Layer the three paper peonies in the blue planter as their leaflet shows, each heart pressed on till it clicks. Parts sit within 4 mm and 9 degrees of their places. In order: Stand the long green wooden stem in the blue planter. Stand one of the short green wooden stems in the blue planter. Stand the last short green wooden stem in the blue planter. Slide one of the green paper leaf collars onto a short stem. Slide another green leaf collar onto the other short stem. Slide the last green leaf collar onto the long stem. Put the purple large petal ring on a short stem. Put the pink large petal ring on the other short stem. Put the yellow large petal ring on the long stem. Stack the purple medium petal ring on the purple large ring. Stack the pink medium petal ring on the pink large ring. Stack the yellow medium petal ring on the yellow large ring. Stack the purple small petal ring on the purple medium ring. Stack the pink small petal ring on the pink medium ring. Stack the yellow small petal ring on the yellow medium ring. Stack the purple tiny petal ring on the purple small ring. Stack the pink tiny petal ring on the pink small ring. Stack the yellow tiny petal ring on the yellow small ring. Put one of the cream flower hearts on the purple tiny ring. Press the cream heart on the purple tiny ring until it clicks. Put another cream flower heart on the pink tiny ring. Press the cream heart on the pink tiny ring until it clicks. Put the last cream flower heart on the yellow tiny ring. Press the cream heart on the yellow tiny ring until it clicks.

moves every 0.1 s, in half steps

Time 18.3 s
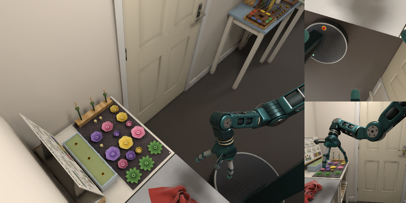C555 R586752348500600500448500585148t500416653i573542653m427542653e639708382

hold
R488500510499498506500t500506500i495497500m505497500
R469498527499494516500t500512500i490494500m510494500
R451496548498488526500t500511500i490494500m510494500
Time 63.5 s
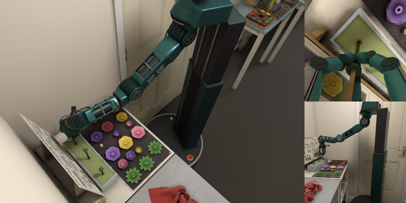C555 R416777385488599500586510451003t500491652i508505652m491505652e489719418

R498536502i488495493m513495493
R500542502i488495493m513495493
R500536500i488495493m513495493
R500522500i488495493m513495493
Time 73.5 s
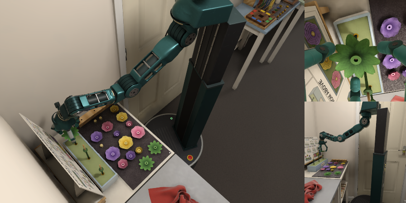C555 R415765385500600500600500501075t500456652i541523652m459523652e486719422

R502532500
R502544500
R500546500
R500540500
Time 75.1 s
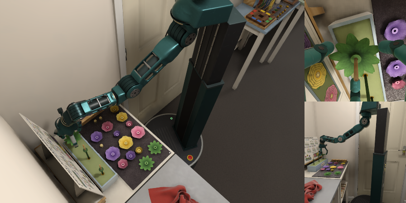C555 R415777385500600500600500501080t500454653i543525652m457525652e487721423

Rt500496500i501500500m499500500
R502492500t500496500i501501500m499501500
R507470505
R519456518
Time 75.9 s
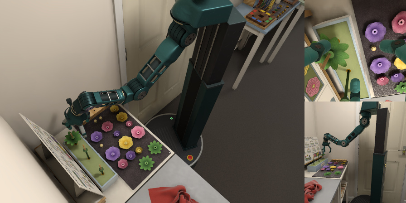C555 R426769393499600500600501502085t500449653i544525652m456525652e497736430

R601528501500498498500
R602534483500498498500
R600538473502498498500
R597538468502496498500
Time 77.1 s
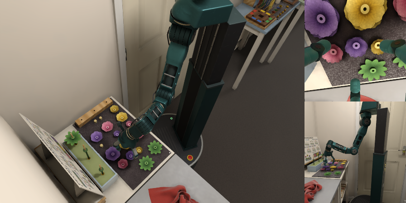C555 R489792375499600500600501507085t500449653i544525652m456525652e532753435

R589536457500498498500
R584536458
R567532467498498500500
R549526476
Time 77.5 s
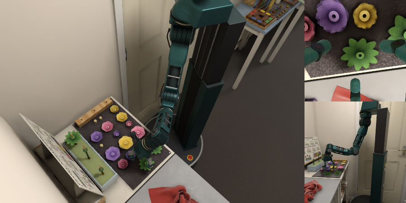C555 R505798368499600500600501508085t500449653i544525652m456525652e538752432

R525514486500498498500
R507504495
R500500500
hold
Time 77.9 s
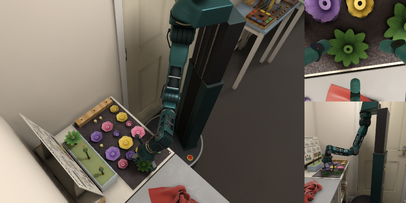C555 R509801365500600500600500509085t500449653i544525652m456525652e539752431

hold
hold
R485494493
R472492485
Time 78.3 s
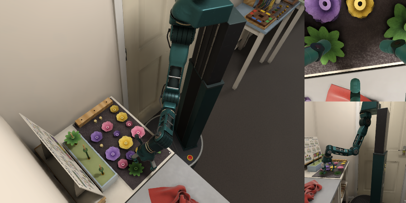C555 R508801365500600500600500509085t500449653i544525652m456525652e538752431

R470498485
R478508488
R487506494
hold
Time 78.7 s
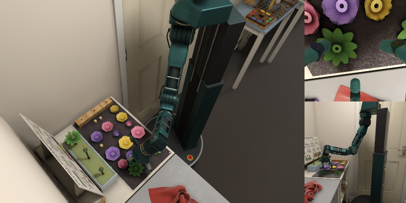C555 R504801362500600500600500509085t500449653i544525652m456525652e536750428

hold
hold
R483496491498490500500
R467494480498480500500
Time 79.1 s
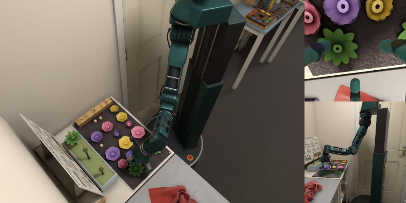C555 R503801362500600500599500510085t500449653i544525652m456525652e536750428

R459498477500476500500
R467506480500478500500
R481506491
R492502497498496502500
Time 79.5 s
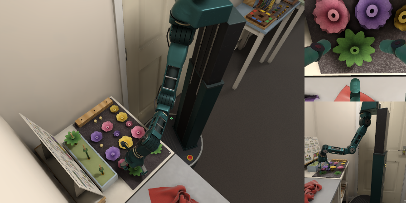C555 R496801358501600500597500526085t500449653i544525652m456525652e532749425

hold
hold
R502522500502500500500
R502544500
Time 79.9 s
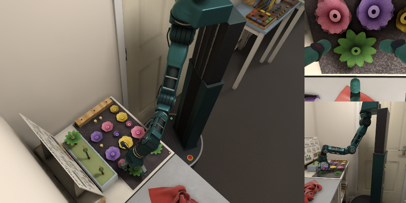C555 R495801358500600499596501526085t500449653i544525652m456525652e532749425

R500544500
R500530500
R500514500
hold
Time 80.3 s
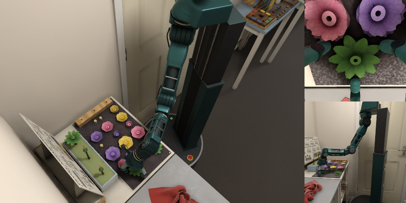C555 R496810358500600500596500526085t500449653i544525652m456525652e532749425

hold
Rt500505500i496497500m504497500
hold
Rt500505500
Rt500505500i496498500m504498500
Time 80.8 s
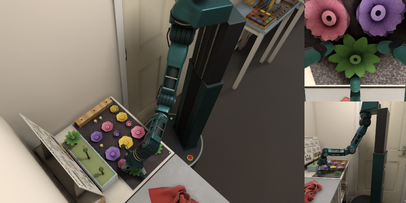C555 R496810358500600500596500526079t500453653i541524652m458524652e532749425

Rt500501500i496498500m504498500
Rt500503500
Rt500505499i494497499m506496499
hold
R498486500
R494456499
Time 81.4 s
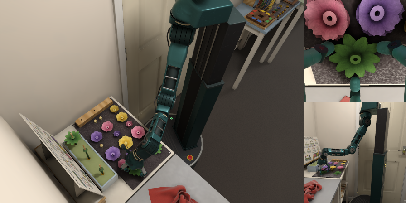C555 R495807358500600500596500526075t500455653i540523652m460523652e532749425

R483426495500502500500
R467408490
R456400486500504500500
R450398483500504500500
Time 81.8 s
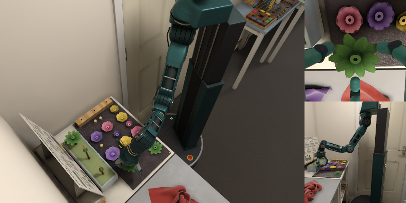C555 R488788356500600500597501524075t500455653i540523652m460523652e529746421

R448398483500504500500
R444398482502504500500
R440404481502504500500
R434408480500504500500
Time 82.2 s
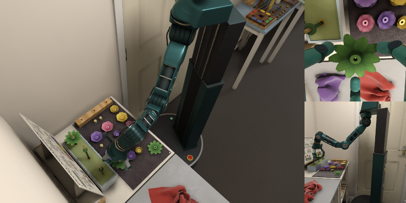C555 R476767352500600500598500521075t500455653i540523652m460523652e521736412

R425424477500504500500
R411448472500504500500
R415482473500504500500
R435518478
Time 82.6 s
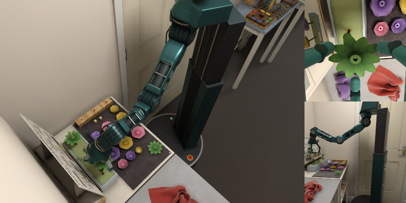C555 R459759347500600501598500519075t500455653i540523652m460523652e509722404

R462530487
R485520495
hold
hold
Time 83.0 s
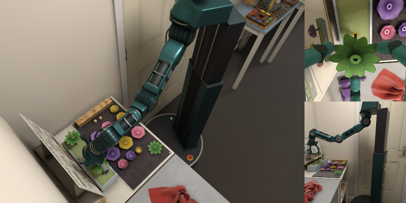C555 R455762345500600500598500519075t500455653i540523652m460523652e507720403

hold
R502504498
R503510496500502500500
R503514496
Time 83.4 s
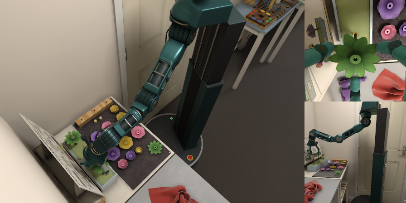C555 R456764345500600500598500518075t500455653i540523652m460523652e507720403

R500512498
hold
R500502502
hold
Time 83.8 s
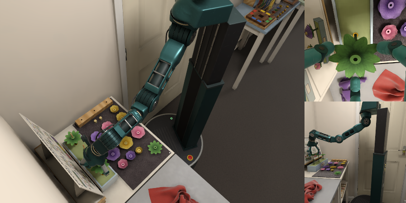C555 R456765345500600500598500518075t500455653i540523652m460523652e507720403

hold
R500516500
R500532500
R500544502
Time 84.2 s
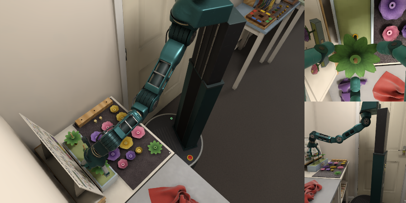C555 R456768345500600500598500518075t500455653i540523652m460523652e507721404

R500546502
R500542502
R500528500
R500514500
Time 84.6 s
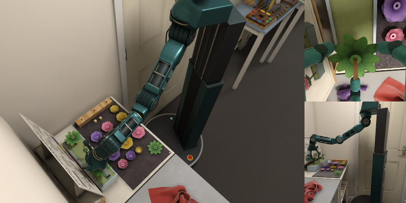C555 R456777345500600500598500518075t500455653i540523652m460523652e508722404

hold
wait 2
Rt500502500i497498500m503499500
Rt500501500i500500501m500500501
Rt500499500i501501500m499501500
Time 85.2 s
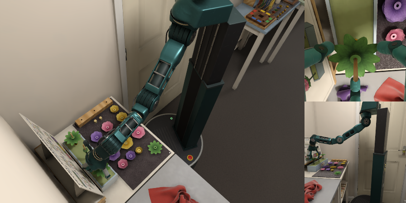C555 R456777345500600500598500518077t500454653i541524653m459524653e508722404

Rt500498500i501501500m499501500
Rt500497500i502501500m498501500
Rt500497500i502501500m497501500
Rt500497500m499501500
hold
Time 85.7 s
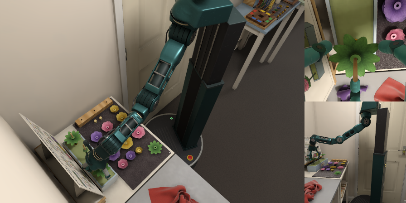C555 R456777345500600500598500518082t500451653i542525653m457525653e508722404

hold
hold
R505476505t500499500i502501500m499501500
R514454515
R538458537500502500500
